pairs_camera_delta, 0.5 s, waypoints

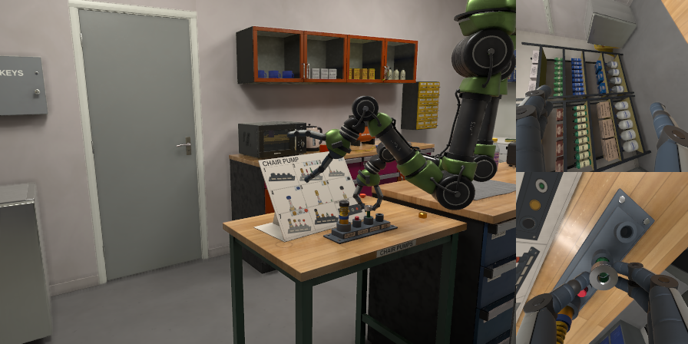R 451 139 1521, 5 98 17, 94 1 -33, 27, tips 0 -22 144, 12 23 146, -12 22 146. L 132 -49 1151, -91 32 25, 36 93 11, 126, tips 0 75 145, 12 -74 147, -12 -74 147. Base. Camera 537, -2 -98 -19

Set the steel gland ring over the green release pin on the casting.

R: position x=+1 y=+14 z=+3 grip=-15 thumb thumb_x=+0 thumb_y=+20 thumb_z=-7 index index_x=+0 index_y=-18 index_z=-6 middle middle_x=+0 middle_y=-18 middle_z=-6 | L: position x=+0 y=+0 z=+0 | base forward=+0 left=+0 turn_left=+0.0
